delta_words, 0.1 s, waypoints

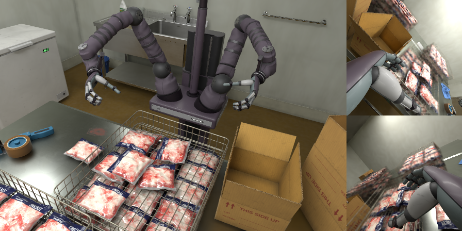R -252 556 903, 76 36 -54, -53 -13 -84, 94, tips 15 -12 140, 21 97 141, 4 98 140, -12 96 136, -28 98 121. L 283 535 924, -95 26 -16, -24 -30 93, 107, tips 15 16 140, 21 -105 141, 4 -106 141, -12 -104 136, -28 -107 120. Camera 846, 3 58 81, 100 -5 0

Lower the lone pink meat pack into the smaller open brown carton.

R left 19 down 21 near 15 tipaway 2 cw 3 tipleft 1 close 7t500502500i500496500m500495500r500496500l500496500 L left 50 down 32 away 16 tipaway 7 cw 1 close 9t500493502i500505501m500504500r500504500l500504500
